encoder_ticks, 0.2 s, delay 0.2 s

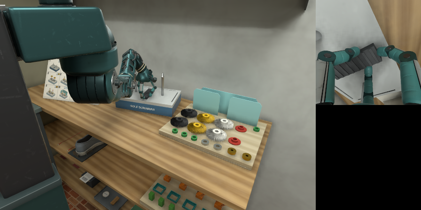R joints -48 61 53 -40 -99 -114, 528 388 897, 2 1 -100, -87 49 -2, 41, tips 0 -29 151, 24 14 151, -26 15 151. Torso joints 557. Base. Camera -101 -460 1366, 58 68 -45, 76 -65 0
1504,2737,2650,1592,919,750,41,0,-29,151,24,14,151,-26,15,151,557,0,0,2048

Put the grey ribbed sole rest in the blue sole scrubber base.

1505,2736,2652,1590,920,749,45,0,-32,152,26,15,151,-28,16,152,557,0,0,2048
